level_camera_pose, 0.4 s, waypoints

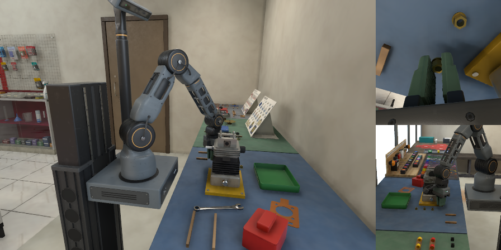R 126 407 959, 0 100 -1, 52 -1 -85, 12. Base. Camera 456, 0 25 97, 100 -1 0
R532602490500600499552499415012 B500500500

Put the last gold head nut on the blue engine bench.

R532609490500600499536499407025
